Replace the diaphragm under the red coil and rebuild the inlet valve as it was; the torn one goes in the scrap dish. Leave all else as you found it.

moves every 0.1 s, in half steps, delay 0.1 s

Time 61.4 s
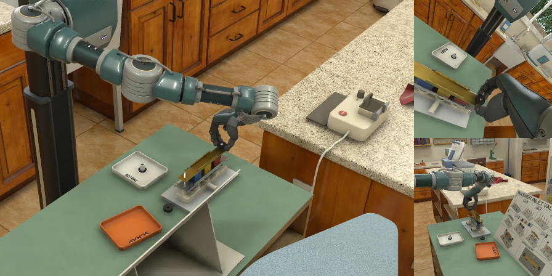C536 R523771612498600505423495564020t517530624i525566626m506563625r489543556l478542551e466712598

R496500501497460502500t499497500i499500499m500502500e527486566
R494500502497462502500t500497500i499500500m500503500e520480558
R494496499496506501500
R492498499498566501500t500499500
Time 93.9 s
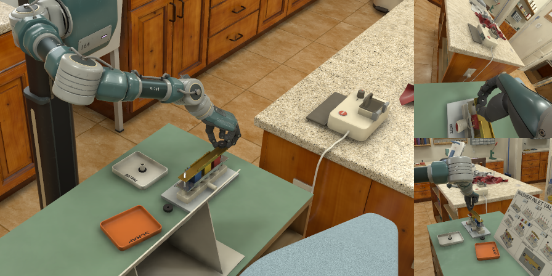C536 R521770612504600501596496529018t515531624i524563625m507566626r490542556l478542551e433691562

R498498501500450500500e491546492
R500498500500448500500t500506498i499496499m499494498r500501499
R500498500500446500500e491600495
R500498503502444499500t500507498e501596504
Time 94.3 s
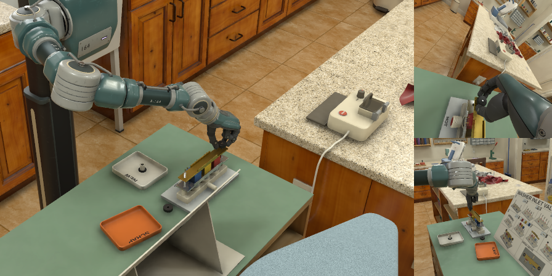C536 R521770612503600502580496560019t515530624i524563625m506565625r490542556l478542551e431697561

R498500501502434499500m500495498e518580519
R500500500499416498500
R500500500499400498500
R503500500500388500500t500509497i500495498m500494497
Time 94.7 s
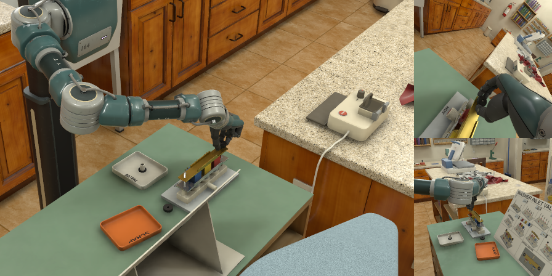C536 R521770612502600504542496591019t515530624i523563625m506565625r490543555l478542550e435713564

R503500500500380500500t500511497i499494498m500493497e609496600
R502500503497376500500
R502498503497382500500t499508498i499496499m500495499
R501498504498406501500t500502500i500499500m500499500
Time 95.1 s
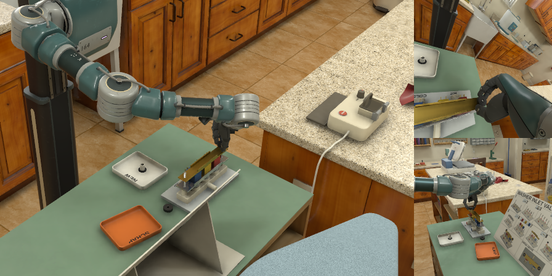C536 R522770612499600505461495592018t516530624i524562625m506564625r490543555l478542550e455714583

R500498503497430500500t500499500i500501500m500501500
R498498501497442500500t500499500i500501500m500502500
R498500501496444501500t499498500i500502500m500502500e534478575
R500500503493458498500t499498500i500503500m500503500
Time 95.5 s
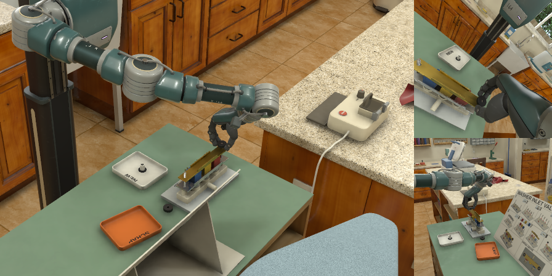C536 R522770612496600505417494556021t516528624i524564625m506566625r490543555l478542550e467712601

R498496501491480492500t499500500i500501500m501500500r500499502l500499502
R494496499495496491500i500497500m500495500r500498511l501497509
Ri499500500m500495500
Ri500501500m500495500
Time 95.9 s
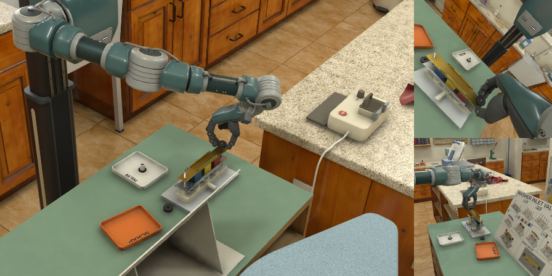C536 R522770612499600500408499540024t515527624i524565625m506566625r490541559l478540553e468708602

Rt500503500i500498500m500499499r500500502
Rt501508498i500495499m500496498r500500498l500501499
Rm500497498r500500497l501500497
R497498502500494500500t500506499i499497499r500500497
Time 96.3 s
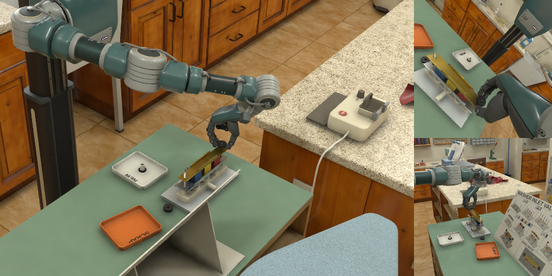C536 R522770612500600500408500540021t515528624i524564625m506564625r490540566l479539559e468707601

R497494502500488500500t500506499i499497499m500496499r500500497l501500497
R497492502500488500500t500508498i499496499m500495498r500500497
Rt501508498r500500497l500500498
Rt501509498i500495499m500495498r500500497l500500498
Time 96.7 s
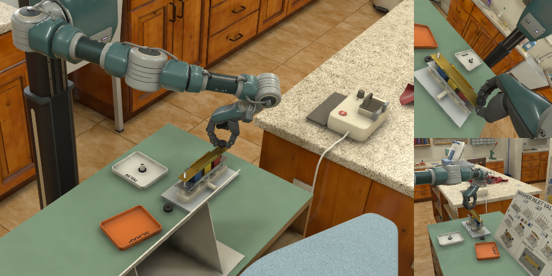C536 R522769612500600501406500535020t515529624i523563625m506564625r490540562l479539555e468707602

Rl500500498
Rr500501497l500501498
hold
hold
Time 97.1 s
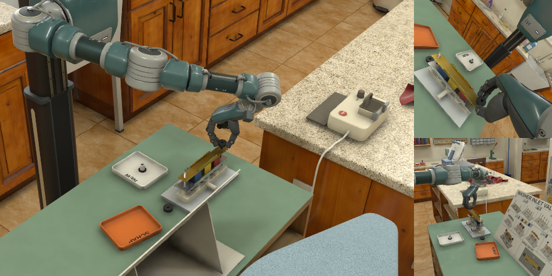C536 R522769612500600501406500534019t515529624i524563625m507564625r490541558l479540553e468707602

R496500501i499496499r499501499l500501499
hold
R496498501
Rr500501499l500501499
hold
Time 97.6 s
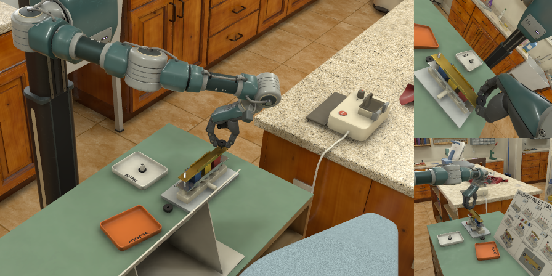C536 R522769612500600501406500534019t515529624i524563625m507564625r490542557l478541552e468707602

R497496502
R497484502499508498500
R497468502499520498500
R495456504500542500500
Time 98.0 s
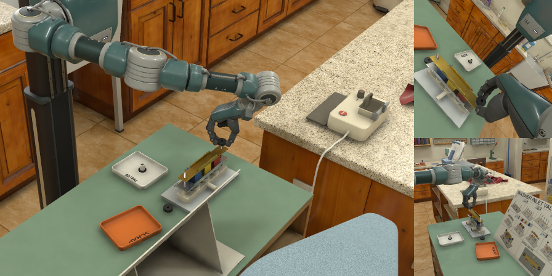C536 R522767612500600500407500538019t515529624i524563625m507564625r490542556l478542551e468706601

R495452509500560500500
R495464517500566500500t502510498i499495499
R494478525500568500500t502512497i499494498m499494498
R491490540501578502500t502513496e456500435
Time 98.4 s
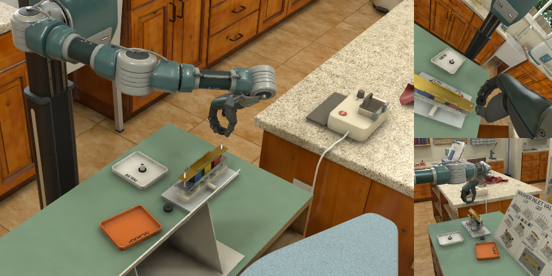C536 R521759614500600499430501572019t515529624i524563625m507564625r490542556l478542551e463703591

R490498551500590500500t501513496i499493498e444498427
R491504556502598499500m500494498e436494426
R491508553502600499500e433488431
R491514543502594499500
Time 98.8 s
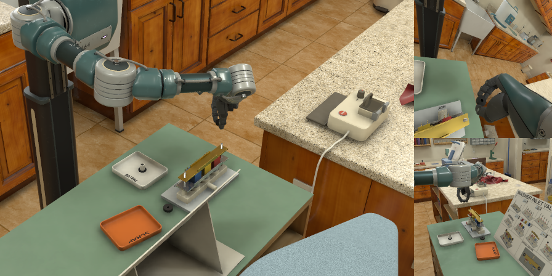C536 R520759623500600499488501599018t515530624i524563625m506564625r490542556l478542551e452701576

R492520535502588499500
R496530527502588499500e466464473
R499538521502586499500e483436491
R498532514500566497500e502432509
